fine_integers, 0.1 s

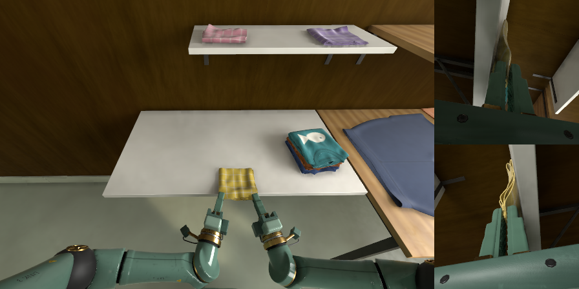R 417 -132 779, 97 26 1, 1 -1 -100, 5. L 422 -13 779, 97 -25 -4, 3 -2 100, 5. Base. Head 0 48. Camera 155 0 1346, 67 0 -74, 0 -100 0
41727,-13158,77875,-13217,10075,-10247,483,42167,-1338,77937,13552,10375,10090,498,0,0,0,16,8363

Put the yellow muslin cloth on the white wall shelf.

41773,-13203,78532,-13626,10468,-9855,601,42188,-1336,78448,13687,10488,9956,0,-1,21,1,14,8363
